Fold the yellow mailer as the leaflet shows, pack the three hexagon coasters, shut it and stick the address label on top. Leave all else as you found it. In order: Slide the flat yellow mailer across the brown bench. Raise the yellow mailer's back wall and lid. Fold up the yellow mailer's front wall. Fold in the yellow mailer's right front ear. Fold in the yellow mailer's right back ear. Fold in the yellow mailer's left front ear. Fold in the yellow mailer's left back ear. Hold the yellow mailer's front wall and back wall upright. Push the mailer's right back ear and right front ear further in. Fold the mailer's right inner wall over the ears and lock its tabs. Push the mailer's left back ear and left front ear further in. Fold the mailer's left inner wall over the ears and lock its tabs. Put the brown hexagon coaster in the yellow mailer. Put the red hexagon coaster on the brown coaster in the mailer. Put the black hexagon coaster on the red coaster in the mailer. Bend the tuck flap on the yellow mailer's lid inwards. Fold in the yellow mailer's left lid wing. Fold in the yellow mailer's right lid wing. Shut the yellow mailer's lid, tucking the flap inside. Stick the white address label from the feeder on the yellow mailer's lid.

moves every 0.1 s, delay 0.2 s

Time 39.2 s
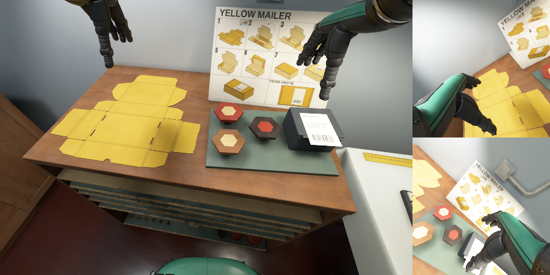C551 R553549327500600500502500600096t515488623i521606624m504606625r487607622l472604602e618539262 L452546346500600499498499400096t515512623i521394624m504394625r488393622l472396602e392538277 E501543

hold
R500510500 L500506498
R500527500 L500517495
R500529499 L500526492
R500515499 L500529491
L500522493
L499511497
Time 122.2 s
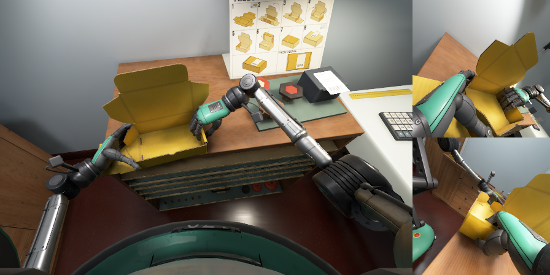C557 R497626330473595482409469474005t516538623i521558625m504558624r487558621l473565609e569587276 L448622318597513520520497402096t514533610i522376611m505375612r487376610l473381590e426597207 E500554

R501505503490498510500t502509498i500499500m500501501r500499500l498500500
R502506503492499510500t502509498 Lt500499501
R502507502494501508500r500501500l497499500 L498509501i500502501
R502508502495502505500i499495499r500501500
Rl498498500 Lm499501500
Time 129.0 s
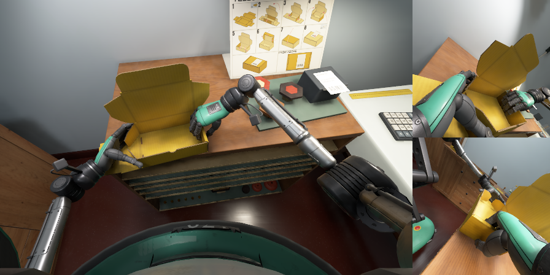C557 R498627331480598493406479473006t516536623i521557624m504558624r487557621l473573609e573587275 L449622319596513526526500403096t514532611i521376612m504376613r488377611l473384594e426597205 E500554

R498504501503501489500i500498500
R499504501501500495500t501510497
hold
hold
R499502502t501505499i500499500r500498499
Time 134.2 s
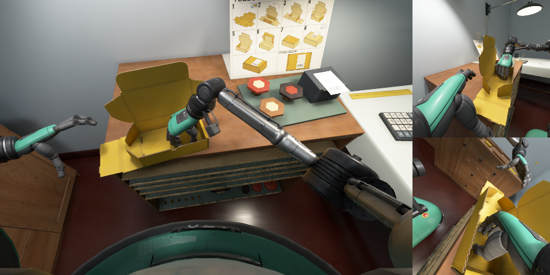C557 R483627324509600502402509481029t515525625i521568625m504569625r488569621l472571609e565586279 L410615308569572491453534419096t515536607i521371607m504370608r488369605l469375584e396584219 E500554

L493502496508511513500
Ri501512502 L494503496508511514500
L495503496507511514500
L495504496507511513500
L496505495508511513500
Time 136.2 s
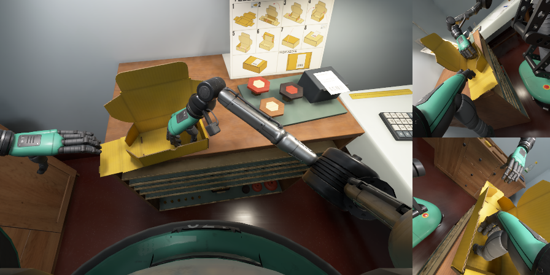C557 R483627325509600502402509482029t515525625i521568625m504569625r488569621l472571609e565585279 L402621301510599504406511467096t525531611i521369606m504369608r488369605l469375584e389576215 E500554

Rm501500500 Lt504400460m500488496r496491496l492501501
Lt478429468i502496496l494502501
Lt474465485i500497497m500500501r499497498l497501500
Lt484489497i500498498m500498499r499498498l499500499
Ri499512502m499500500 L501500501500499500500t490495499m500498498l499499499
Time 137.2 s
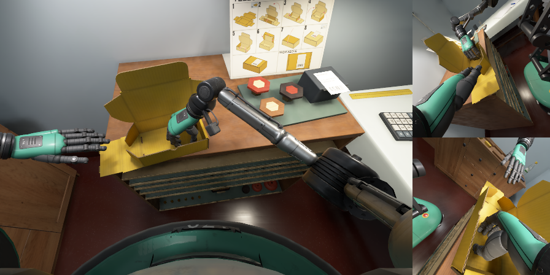C557 R483627324509600502402509482029t515525625i521568625m504569625r488569621l472571609e565585279 L407619300512599507410514458029t556396574i527357597m504347602r482355598l460377585e392577211 E500554

L529488505503482495500
L527489515502483497500
L523491525501484498500
L513494535500488499500
Ri500513501 L502497537500493499500
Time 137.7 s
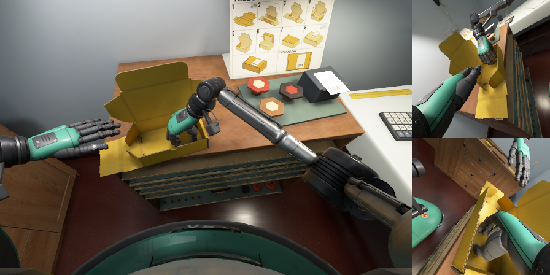C557 R483627325509600502402509482029t515525625i521569626m504569625r488569621l472571609e565585279 L423612306515598516431522431029t556396574i527357597m504347602r482355598l460377585e402583203 E500554

L493500519500501500500r500500499
L489503494500507501500
L485505476499511502500
L483506471498513502500r498500500
Rm501500500 L479508479497513503500r499500500
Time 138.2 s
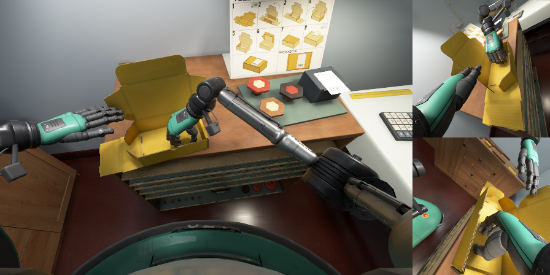C557 R483627325509600502402509482029t515525625i521569625m504569625r488569621l472571609e565586278 L420612309515598515428521434029t556396574i527357597m504347602r483355597l460377585e399583208 E500554

L475511488497512503500
L472517494497513504500
Ri500512502 L474522496497515504500r501500500
L480530499497515504500
Rm499500500 L489535503498515504500
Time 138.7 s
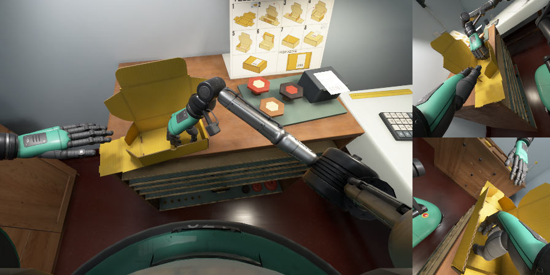C557 R483627325509600502402509482029t515525625i521569625m505569625r488569621l472571609e565586279 L409618302513599508415515450029t556396574i527357597m504347602r482355597l460377585e395579207 E500554

L504536510499512502500
L519532517500508501500
L530522518
Ri501512502 L537512516500501499500
L539506514
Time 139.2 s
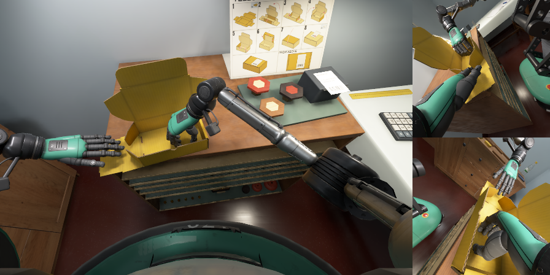C557 R483627325509600502402509482029t515525625i521569625m504569625r488569621l472571609e565586278 L411634305510599503406511469029t556396574i527357597m504347602r483355597l460377585e392580218 E500554

L540504513
L539505514501499499500
L540506515501499498500r499499499
Ri500512502 L540505514
L537504513i500499499
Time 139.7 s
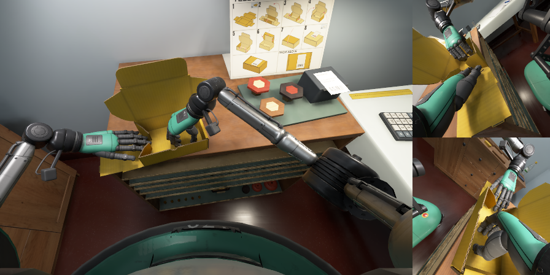C557 R483627325509600502402509482029t515525625i521569625m504569625r488569621l472571609e565585279 L431638312512599504406512469029t556396574i526357597m504347602r483356598l460377585e396585224 E500554

L523503508t499499500l499500500
L506501503r501500500
L487498496t501500500l499501500
L472495492l500502501
L461492487l499500500
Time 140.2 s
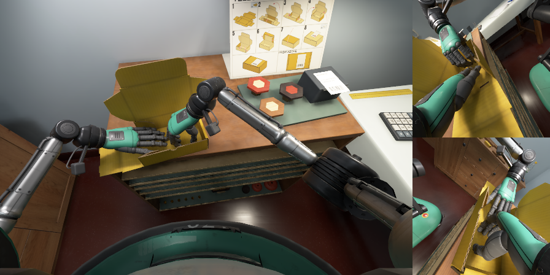C557 R483627325508600502402509482029t515525625i521569626m504569625r488569621l472571609e565585278 L442639316513599504406513469029t554395574i527356596m504347602r482355597l460377586e401589229 E500554

L456490485500499499500t501500500l499499499
L455488481500496499500t502501500l499499498
L456486478500494499500l500500499
L460486474500490499500
L466488469500487498500t499500500
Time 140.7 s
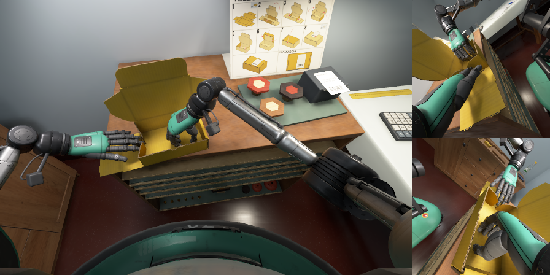C557 R483627325508600502402509482029t515525625i521569626m504569625r488569621l472571609e565585278 L422634308514599506408515465030t557396574i526356596m504347602r483355597l460378585e395583220 E500554

L475491465500485497500
L482493462500483498500
Ri499512501 L489495461501482498500
L495497461501482498500
L502501462500483498500
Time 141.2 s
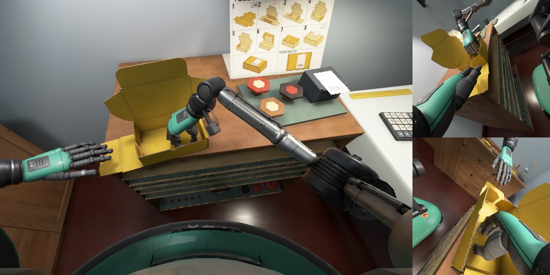C557 R483627325508600502402509482029t515525625i521569626m504569625r488569621l472571609e565585279 L408628291515598511420519443030t556396574i526356596m504347602r483355597l460377585e400579199 E500554

L509505463500483499500
Ri500511502 L518514466500483499500
Rm501500500 L526523470501484499500
L530528475501487499500
L529530481501489499500
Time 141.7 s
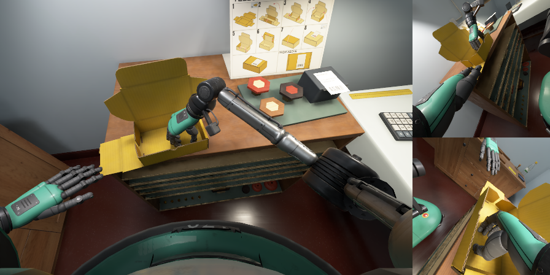C557 R483627325509600502402509482029t515525625i521569625m504569625r488569621l472571609e565586279 L413631271513598517442522422030t556397574i526356596m504347602r483355597l460377585e423574176 E500554

Ri501511502 L523535491502490498500e527495494
L516540500504491497500e509500499
L508531509503493498500e494504503
L502516517501494499500e491508506
L496503528e481512511
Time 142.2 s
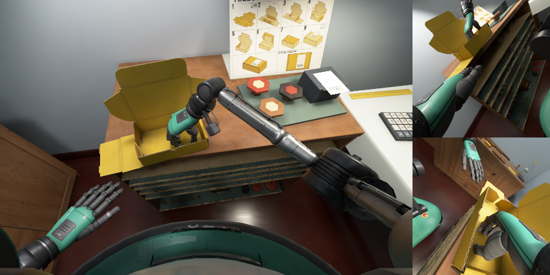C557 R483627325508600502402509482029t515525625i521569625m505569625r488569621l472571609e565586279 L425649266512596525459527413030t556397574i526356596m504347602r483355597l460377585e441572171 E500554

L493496534e466510513
L494483525e460494504
L498471511e470482494
L502463506501502500500r499500501e487484492
L504464508501504500500r499499499e496494497
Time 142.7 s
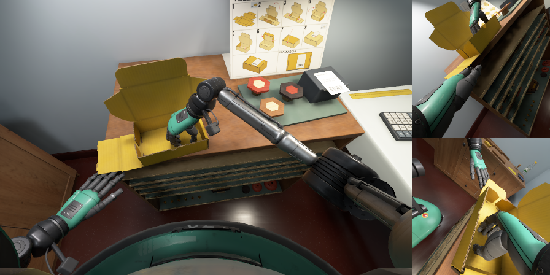C557 R483627325509600502402509482029t515525625i521568625m505569625r488569621l472571609e565586278 L423646277511596524462527412030t556397574i526356596m504347602r484356598l460377585e429574174 E500554

Ri500512502 L503476507m500499499
hold
Lm500499500
hold
L499498503i500497496
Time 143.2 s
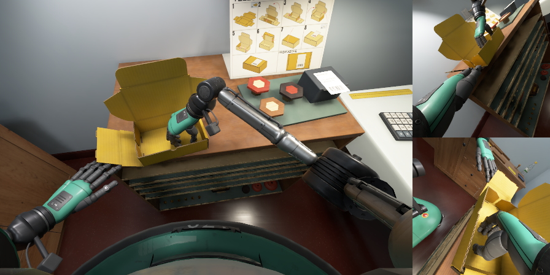C557 R483627325509600502402509482029t515525625i521569626m505569625r488569621l472571609e565585279 L424634280512596525458527413029t556397574i527359599m504347602r482355597l460377585e425570172 E500554

L492487511500504500500i500496496e497510508
L487475519500508500500i499496496e486515516
Ri500511501 L496470523500511499500i499496495e475512520
L511473523500513500500i500497496e470507521
L522478525500515500500e470508525
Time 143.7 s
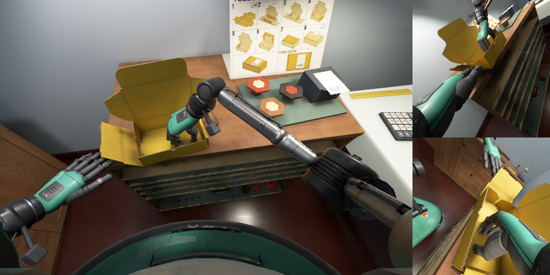C557 R483626325508600502402509482029t515525625i521569626m505569625r488569621l472571609e565585279 L421628285513596524452528417030t556397574i526357597m504346602r482355597l460377585e423573175 E500554

L525485525500515500500
L522492524500515500500
L514499521500514500500
L496506513501513498500i501500500
L479511505503512495500i501502502m501503503
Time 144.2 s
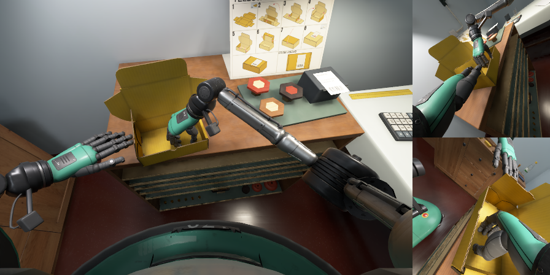C557 R483627325509600502402509482029t515525625i521569625m505569625r488569621l472571609e565586279 L432620298520596519431528433031t556397574i526354594m504347603r482355597l460377585e405579192 E500554

L468511503505513493500i500502503m501503503
L465507504506514492500m501502501
L466497506506515491500i500501501m501499498
Ri501511502 L469487508506515490500m501497496
L473479509505513490500m500496496
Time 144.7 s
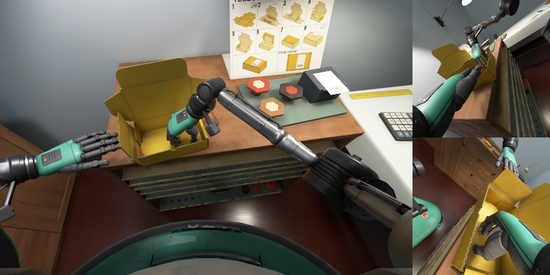C557 R483627325509600502402509482029t515525625i521569625m505569625r488569621l472571609e565586279 L420623299535591521422540452029t556397574i527356596m504350605r482355597l460377585e401581200 E500554

L478475508504511491500m500498497
L484474507502509492500m499500500
L489476507502507494500
L494486505501504496500
L498495502
